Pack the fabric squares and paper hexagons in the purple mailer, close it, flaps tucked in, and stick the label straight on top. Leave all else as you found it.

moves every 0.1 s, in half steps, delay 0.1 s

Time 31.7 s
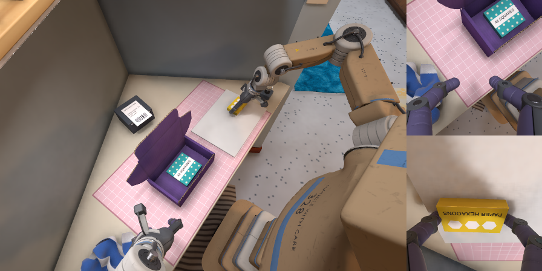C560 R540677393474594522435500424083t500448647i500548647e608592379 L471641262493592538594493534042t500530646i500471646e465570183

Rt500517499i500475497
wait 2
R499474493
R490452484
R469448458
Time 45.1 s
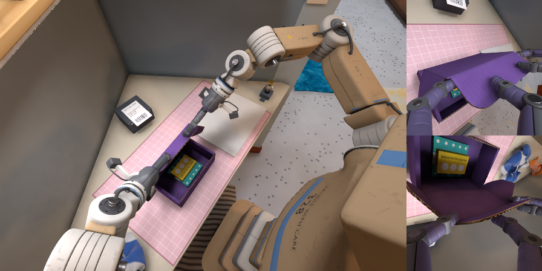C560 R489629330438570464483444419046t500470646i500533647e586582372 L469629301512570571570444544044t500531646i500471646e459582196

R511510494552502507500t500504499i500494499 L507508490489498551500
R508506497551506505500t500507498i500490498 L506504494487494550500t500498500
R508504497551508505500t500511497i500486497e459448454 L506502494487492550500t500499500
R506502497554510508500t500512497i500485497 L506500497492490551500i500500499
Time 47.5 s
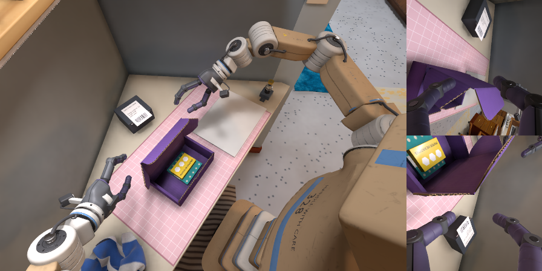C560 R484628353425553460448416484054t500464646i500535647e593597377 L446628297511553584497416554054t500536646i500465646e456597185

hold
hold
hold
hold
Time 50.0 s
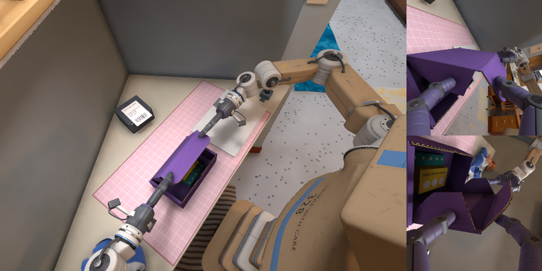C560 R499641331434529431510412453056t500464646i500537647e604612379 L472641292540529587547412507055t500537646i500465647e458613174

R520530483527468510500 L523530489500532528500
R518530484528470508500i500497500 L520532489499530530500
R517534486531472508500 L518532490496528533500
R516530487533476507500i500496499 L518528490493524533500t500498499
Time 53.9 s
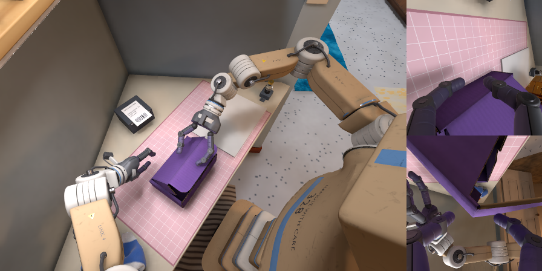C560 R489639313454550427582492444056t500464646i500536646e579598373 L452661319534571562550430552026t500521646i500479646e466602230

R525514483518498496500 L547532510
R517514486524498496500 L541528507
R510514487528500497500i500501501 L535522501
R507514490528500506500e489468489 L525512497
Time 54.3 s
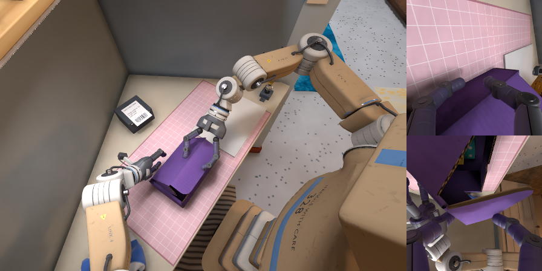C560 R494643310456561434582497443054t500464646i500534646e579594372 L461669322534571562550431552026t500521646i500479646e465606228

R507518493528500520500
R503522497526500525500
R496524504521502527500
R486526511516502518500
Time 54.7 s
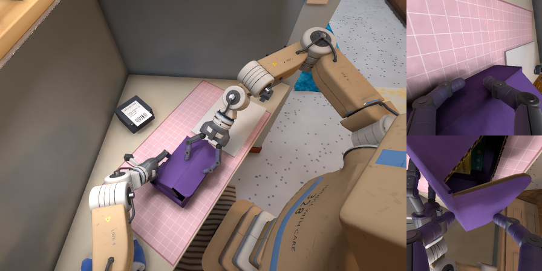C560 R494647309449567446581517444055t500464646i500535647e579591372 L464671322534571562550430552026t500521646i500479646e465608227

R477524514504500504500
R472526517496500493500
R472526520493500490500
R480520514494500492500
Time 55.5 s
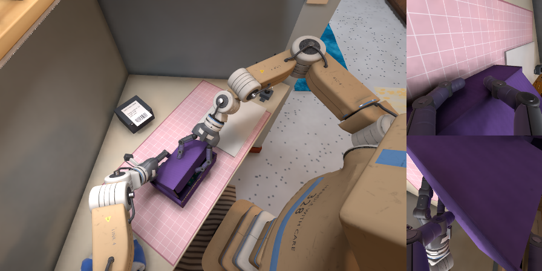C560 R487655314448568447581519445058t500464646i500539647e575596371 L464671322534571562550430552026t500522646i500479646e465608227

Ri500482497
Rt500511498
R504498496499500499500t500507499i500493499 Lt500500499
R504500496500500500500t500504500i500499500
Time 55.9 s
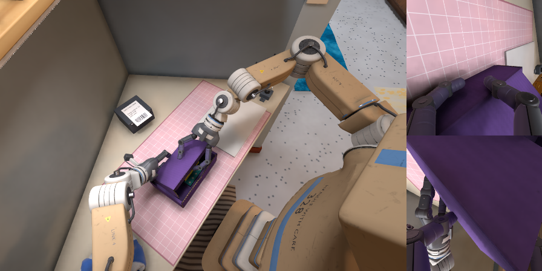C560 R487655314448568448581520444045t500468645i500530646e575596371 L464671322534571562550430552027t500522647i500479646e465608227

R506510494504500507500t500501500i500502500
R508520491511500514500i500502500
R510526490510502513500t500500501i500501500
R514524489t500500501
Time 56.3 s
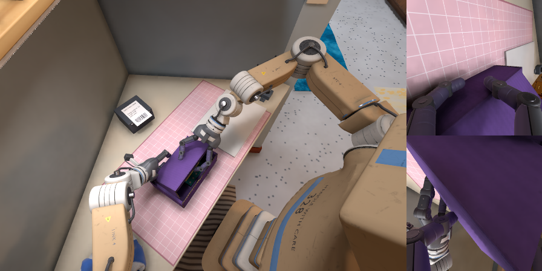C560 R487657314444567451579526445049t500468645i500534646e576597371 L464671322534571562550430552026t500522646i500479646e465608227

R520514486493500490500i500499500
R523504483486500477500t500501500
R518498482487500470500t500503499i500498500
R517498483494502466500t500504499i500499500
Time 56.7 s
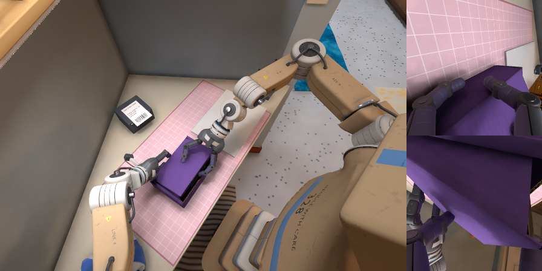C560 R490660312444567451579525444058t500463646i500537647e577599372 L464671322534571562550430552026t500522646i500479646e465608227

R511500486504502462500t500503499i500501500
R504502490511502463500t500503499
R504510493504500467500
R506520494494500475500t500503500i500495499
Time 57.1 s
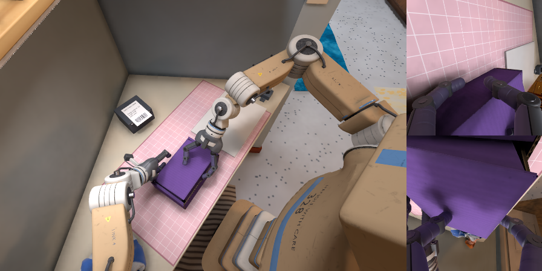C560 R493660310461579452582506443065t500460646i500541647e569592367 L464671322534571562550430552026t500522646i500479646e465608227

R507518496493500484500t500507500i500490499
Rt500510499i500487498
Rt500501501i500502501
Ri500506501
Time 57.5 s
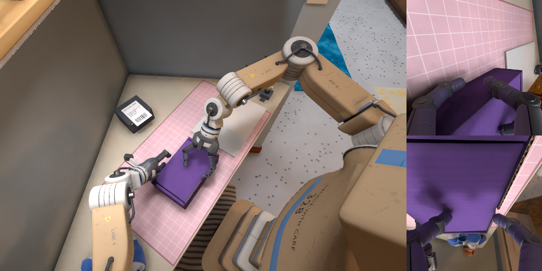C560 R493662310469581451582496443056t500460645i500533646e566592364 L464671322534571562550430552026t500522646i500479646e465608227

hold
L503498497
R506496503500500497500t500495501i500506500 L496480496t500498500i500502500
R507476513501500501500i500505500e508478500 L480450494t500493498i500510497
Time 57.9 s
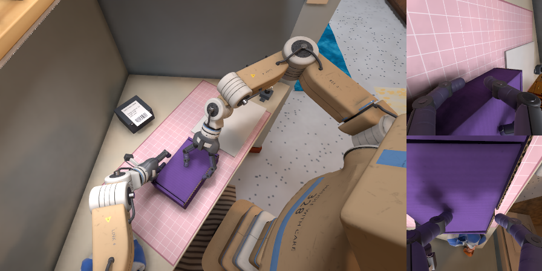C560 R493662309469581451582497443061t500460646i500538647e566592364 L464671322534571562550430552026t500522646i500479646e465608227

R499462530510500513500t500512500i500488500e520474508 L477434489494490492500t500497499i500504499
R482464547519498527500t500511500i500488500e524476510 L491442480486474477500t500492497i500512496
R466480562526496537500t500512499i500488499e524488513 L506462472479462468500t500500501i500500501
R455488574533494544500t500512499i500488499e524500515 L511476466474456461500t500503502i500495502
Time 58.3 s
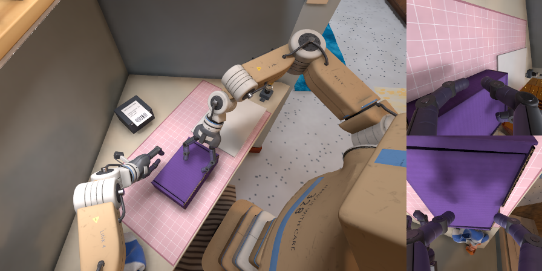C560 R492657316462582457582508443050t500467647i500533647e570587366 L460660320533571562540430559015t500517644i500486644e464602226

R449492579536496547500t500508498i500491498 L511480466473454459500
R448496578534496548500t500504500i500496500 L514484466473454459500t500503501i500495502
R448500575534496548500t500501500i500499500 L515482467473454462500
R447504574536496549500t500509498i500487497 L514484466473454462500
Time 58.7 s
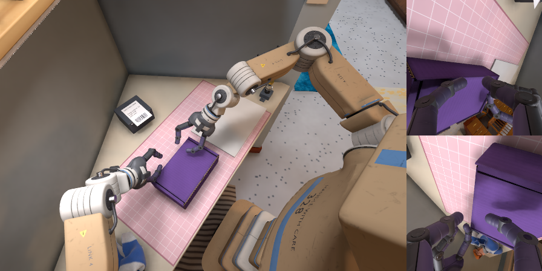C560 R480655332438574473575546453030t500476645i500523646e575589369 L462656314533573560498437578021t500519646i500482646e461602220

R444510574534496551500t500503500i500497500 L514484466473452459500
R444514571534496551500t500506499i500491498 L513482467473452459500
R444518571534496551500t500497502i500504502e493574501 L513482467473454459500
R444522568534496551500e482578490 L514484469474456461500
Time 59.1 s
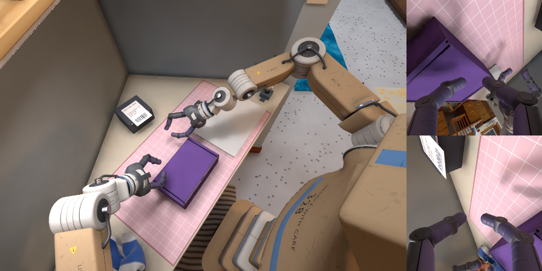C560 R468657348417554486555578472020t500481645i500517645e578600372 L464653307534574558454459579022t500520646i500481647e459603215

R441524568536498552500t500497501i500505502 L514484466473454459500e493490484
R442522567534498551500 L513482467473454459500e496486482
R456520550528498539500 L510486473479464468500e497488486
R482508521517498523500 L507492484490482484500
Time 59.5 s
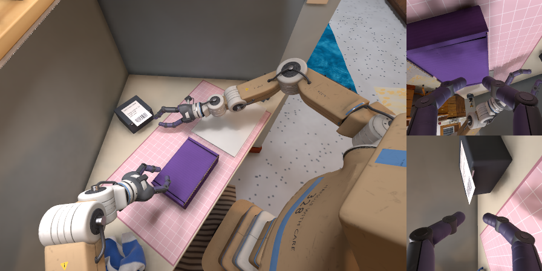C560 R455661363403525493525597494025t500479646i500520647e572616368 L467650301536575555423491563022t500520646i500481647e458603210

hold
R503496497500502503500
R503498497
hold
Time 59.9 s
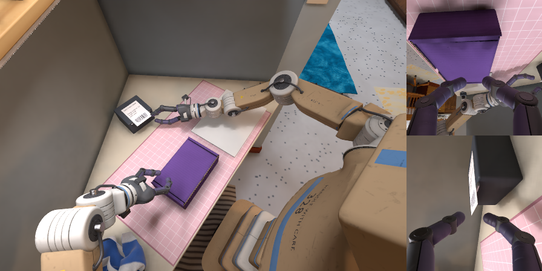C560 R452663366402516494516599502025t500479646i500521647e570622365 L467649299537575555418499557022t500520646i500481647e458602209

hold
hold
R503494497 L503496500
hold
hold
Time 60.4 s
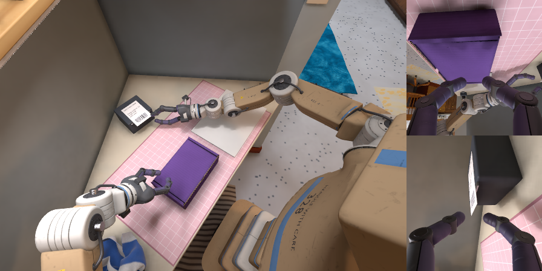C560 R452663366401516494516599501025t500479646i500521647e570622365 L467649299537575555418499557022t500520646i500481647e458602209

hold
R486498497t500502499i500497499
R467502496500498500500t500506498i500492497
R463504494t500502499i500497499
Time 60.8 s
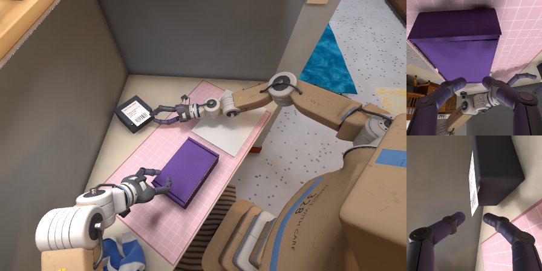C560 R450663366401516494516599501023t500480646i500520646e569623365 L467649299537575555418499557022t500520646i500481647e458602209

R467502496t500503499i500495498
R473500496t500497501i500503501
R477500497t500501500i500498500
R486498497t500504499i500494499
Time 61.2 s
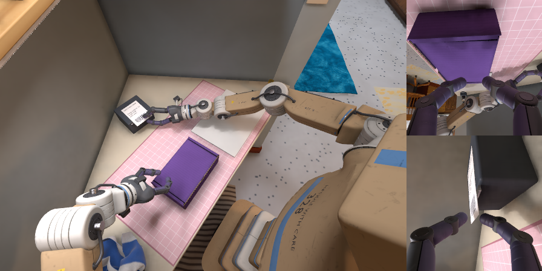C560 R443664365402516493516599501018t500482645i500516645e562627357 L467649299537575555418499557022t500520646i500481647e458602209

Rt500507498i500490497
Rt500497501i500503501
Rt500501502i500500502
Ri500501503
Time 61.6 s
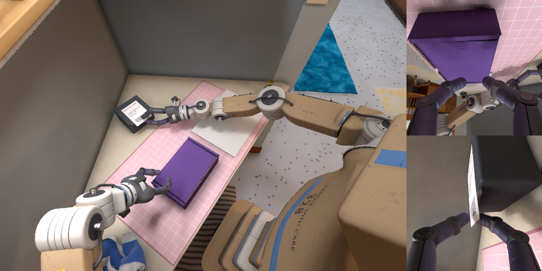C560 R441664365402516493516599501007t500486644i500510644e559628354 L467649299537575555418499557022t500520646i500481647e458602209

hold
Rt500505500i500496500
Rt500505500i500495500
Rt500505500i500495500
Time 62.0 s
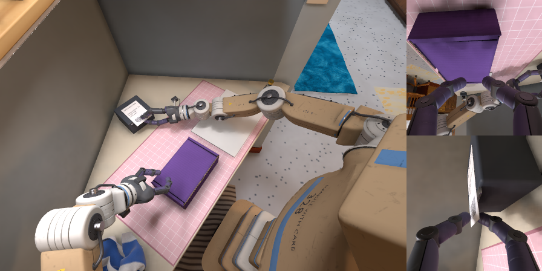C560 R441664365402516493516599501006t500488646i500510646e559628354 L467649299537575555418499557022t500520646i500481647e458602209

Rt500505500i500496500
Rt500505500i500496500
Rt500503499i500496498
Rt500505497i500491496
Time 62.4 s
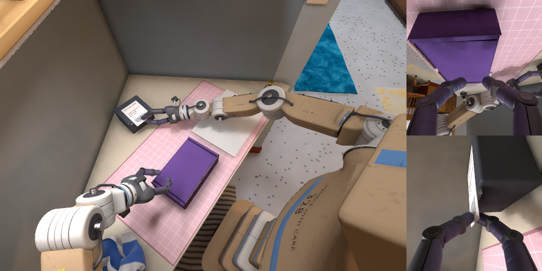C560 R441664365402516493516599501000t500493647i500507647e559628354 L467649299537575555418499557022t500520646i500481647e458602209

Rt500507495i500487493
Ri500488494
Rt500508496i500488494
Ri500489495
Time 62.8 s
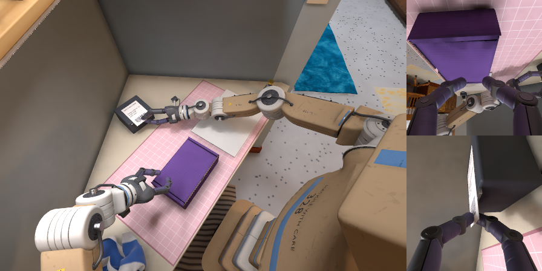C560 R441664365402516493516599501000t500493645i500505646e559628354 L467649299537575555418499557022t500520646i500481647e458602209

hold
R507494496t500508497
R517486486
R530476473
R545468457i500486493
R552458456
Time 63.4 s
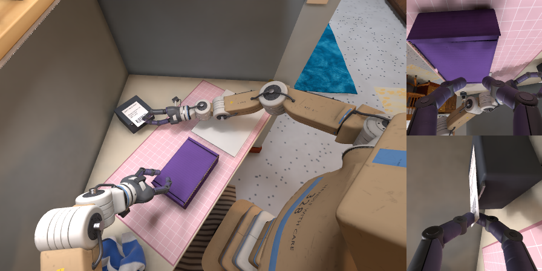C560 R443663363402516493516599501000t500494645i500506647e563625359 L467649299537575555418499557022t500520646i500481647e458602209

R554454449
R558450442
R563454433499496501500e538464530
R566466428497494503500e533478521
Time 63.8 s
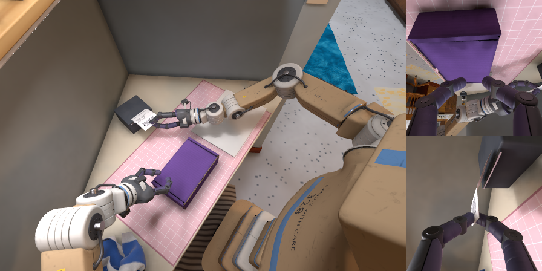C560 R454654353402516494516599501000t500494645i500506646e572615369 L467649299537575555418499557022t500520646i500481647e458602209

R569482422497492503500e531492517
R572492416497490503500e527508513
R573498415496488504500e523518508
R575496413496488504500e518524504
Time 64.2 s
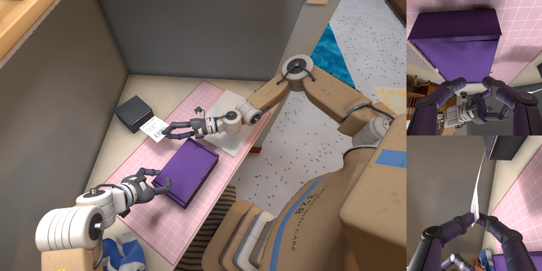C560 R469650337402515489515599500000t500494645i500506646e579613373 L467649299537575555418499557022t500520646i500481647e458602209

R576496412496490504500e514532500
R575500411496490504500e510540496
R573500412497490506500e510550493
R569498419497490506500e506552489
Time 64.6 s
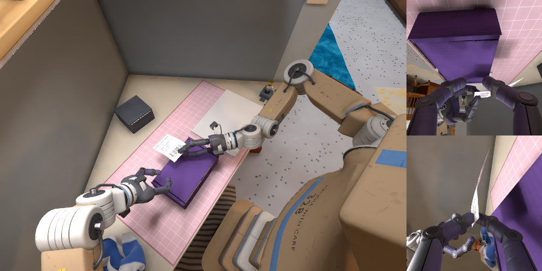C560 R484650319403513482513599498000t500494645i500506646e583619373 L467649299537575555418499557022t500520646i500481647e458602209

R544498450497494503500
R517498480
hold
hold
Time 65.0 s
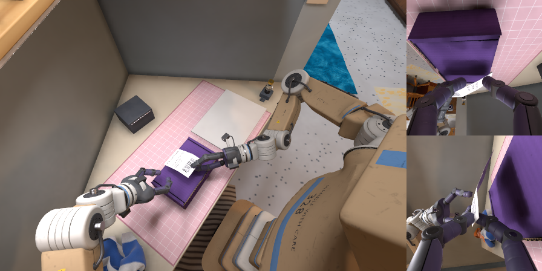C560 R493650308403511477512599498000t500494645i500506646e584626372 L467649299537575555418499557022t500520646i500481647e458602209

R500502497489498480500 L510498507
R500504497477496461500 L518500513
R500506503473498451500e492380517 L521500515
R500510506473498448500 L521502518
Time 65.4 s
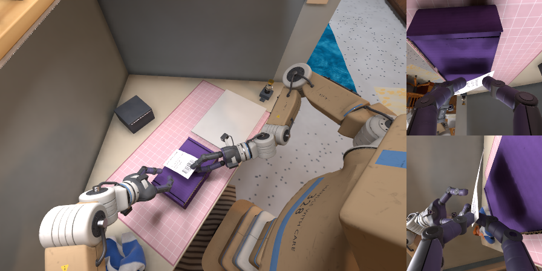C560 R493651307406521474524596490000t500494645i500506646e583618373 L469649301537575555418499557022t500520646i500481647e458602211

R501516504471498449500 L530510530500502500500
R501524504470500448500 L538520541
R501530501467500448500 L540534542
R501528501470500451500 L536542535
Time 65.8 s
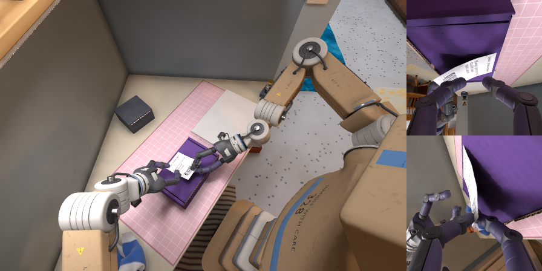C560 R493656308418546466555578472000t500494645i500506646e581597374 L474652307538575554418500558022t500520646i500481647e460604216

R501516499481500468500 L523538520500498500500
L511526506
L506522497
Rt500505498i500490495 L503520497
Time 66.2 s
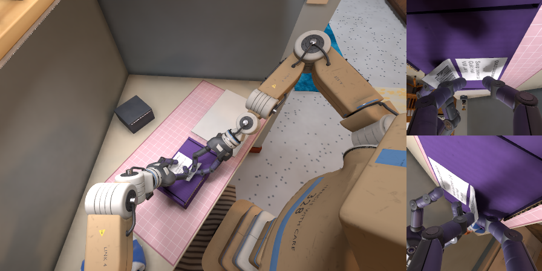C560 R493660308430558459571559461000t500494645i500506646e579592372 L479660312538575554418500557022t500520646i500481647e462609221

Rt500502499i500496498 L501512499
R503496497t500499500i500501500
Rt500497500i500503500
Rt500495500i500505500
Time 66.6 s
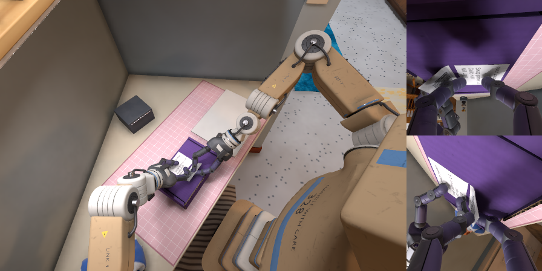C560 R493660308430559459571559462000t500493645i500506647e579592372 L479662313537575555418499557021t500518645i500481647e462610220

Rt500490500i500510499 Lt500502501
Rt500493500i500511499
Ri500510499 Lt500503502
R503496497i500507500
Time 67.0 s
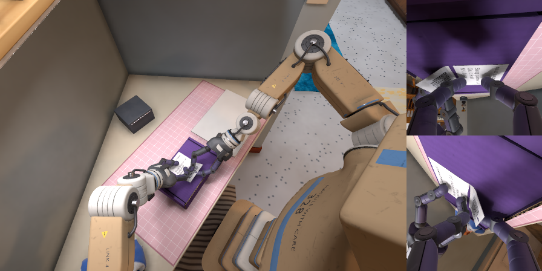C560 R493660308430559459571559462013t500484645i500514646e578592372 L479662313537575555418499557020t500518645i500481647e462610220

Lt500504502
R504494496 Lt500505502
Rt500500501i500502501 Lt500506502
Ri500501501
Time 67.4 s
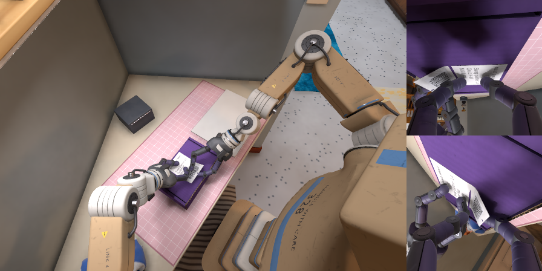C560 R493660308430559459571559462018t500484645i500519646e578592372 L479662313537575555418499557019t500517645i500481647e462610220

Lt500507502
R503496497i500500501
R503496497 Lt500507502
R506496494i500499500 Lt500507502
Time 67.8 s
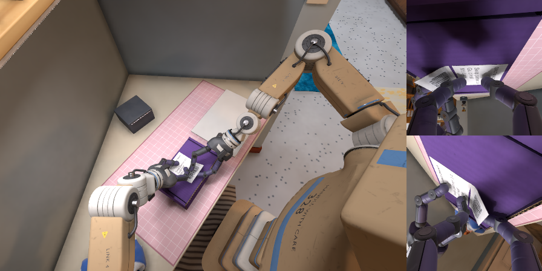C560 R494660308430559459571559462018t500484646i500518647e579592372 L479662312538575555418499557020t500518645i500481647e462610220

R510496493
R511494491i500499500 Lt500508503
R514494489
R517492489 Lt500509503
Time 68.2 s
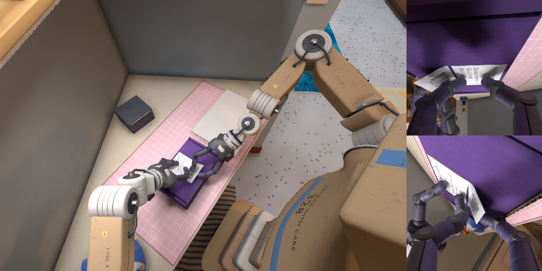C560 R494660308430559459571559462016t500484646i500516647e579592372 L479662313538575555418499557020t500518645i500481647e462610220

R517494489
R520492486
R527490487501498501500t500495500i500505500 L503508497t500508502
R537480505506488508500t500488500i500512500 L511508494
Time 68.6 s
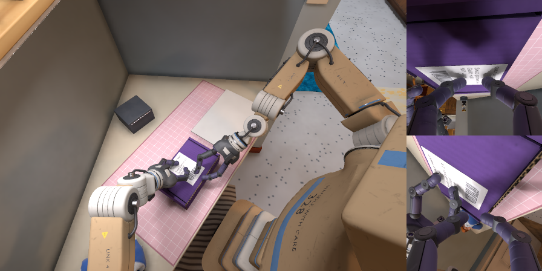C560 R499658304430558459571559462016t500484646i500517647e580591372 L479662312538575555418499557022t500519646i500481647e462610220

R547472529510478516500e575500527 L523506489
R545470548509472517500e593500528 L530506487
R538470558506470517500e593512522 L532508487t500502501
R533470564504470516500e588520517 L532508484t500498500
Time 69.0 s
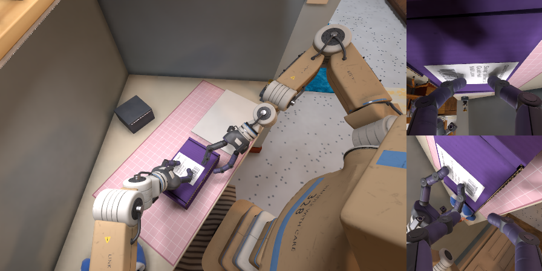C560 R506654310431555453570566474038t500472646i500527647e593591377 L482662311537575556418498557030t500528648i500481647e461611218

R530468566504470513500 L531508483497500497500t500494499
R529470568504470513500 L532508481t500492499
R526472562503474511500 L528508483t500490498
R517482540501482507500 L520506489496500499500t500490498
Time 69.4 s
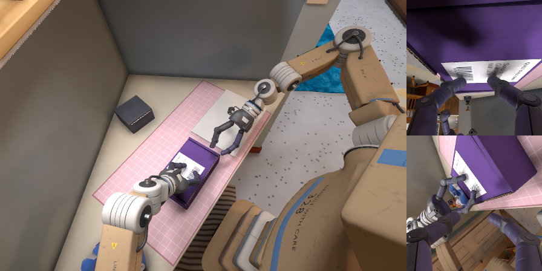C560 R514647325437549439566575493040t500472646i500528647e610594379 L489662309536574556417498556029t500526648i500481647e460614216

R504492513 Lt500491498
L504504493t500493499
Lt500495499
hold
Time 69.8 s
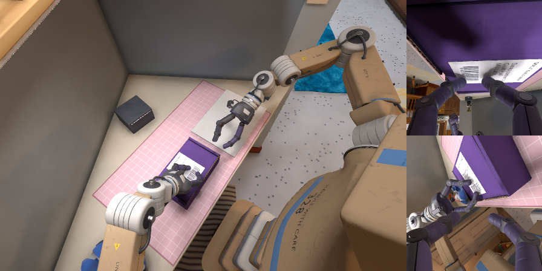C560 R515646329440548436564576497040t500472646i500528647e613594379 L490662308536575556417498556021t500519646i500481647e460614215

hold
R500498497
Lt500499500
hold
R500498497 Lt500500499
Lt500501500
R500498497
R501496504t500494500i500506500 L496486487t500513500i500488499
R504490516501498501500 L487456473t500516500i500486499
R506486525501494501500 L474436458i500489500
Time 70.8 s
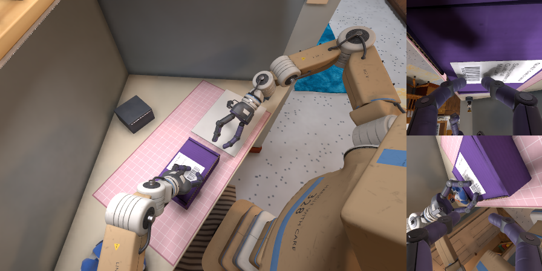C560 R515646329440548436565576496042t500471646i500529647e612594379 L490662307537575555417499556024t500520646i500480647e460614215

R507484527501494501500 L462444442t500505500
R506486528501494501500 L453454431t500500501
R506486525500494503500 L452460427
R507486527500494503500 L450462428e493468436
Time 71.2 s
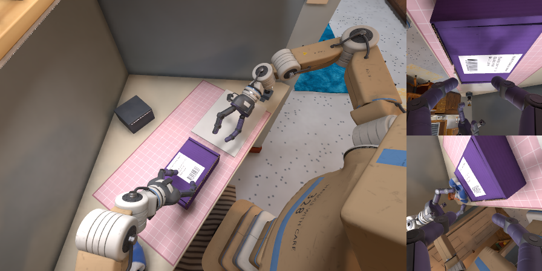C560 R516643335442548434564577500051t500466646i500534647e614593379 L482651296536575555417499556048t500533646i500469647e457608205

R506484528501494501500 L449462427t500499500e497462435
R506484528501494501500 L450462425e498460436
R507488527500494500500 L450462425e503460441
R506488523499496501500 L462468442e507466459
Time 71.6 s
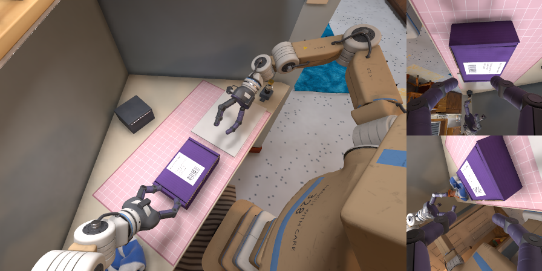C560 R517641341444547432563578502051t500466646i500534647e615592379 L472643282537575555417499556047t500532646i500469647e456601191

L481482470
hold
R501498499
hold
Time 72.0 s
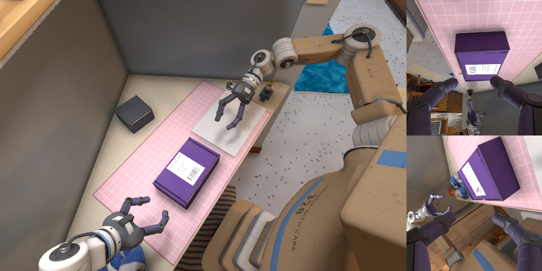C560 R518640344445546430562578503051t500466646i500534647e615592378 L466639274537575555417500556046t500532646i500469647e456597184

hold
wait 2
R504498499
hold
hold
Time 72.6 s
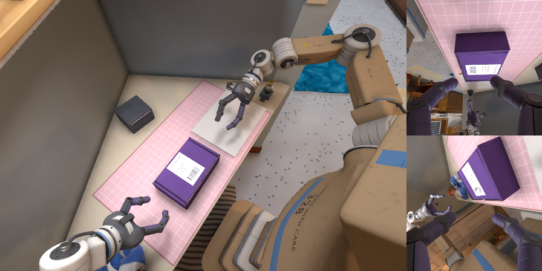C560 R518640344445546430562578503051t500466646i500534647e615592378 L466639274537575555417500556046t500532646i500469647e456597185

R500496497
hold
hold
hold
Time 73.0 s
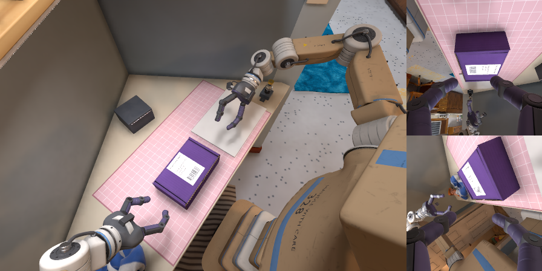C560 R518640344445546430562578503051t500466646i500534647e615592378 L466639274537575555417500556046t500532646i500469647e456597185

hold
hold
hold
hold
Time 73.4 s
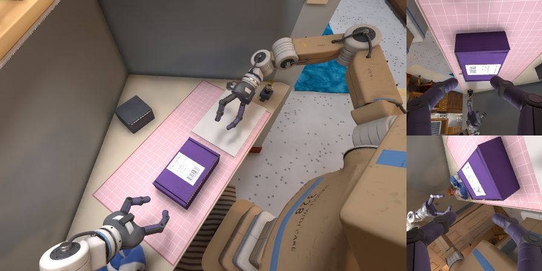C560 R518640344445546430562578503051t500466646i500534647e615592378 L466639274537575555417500556046t500532646i500469647e456597185

hold
hold
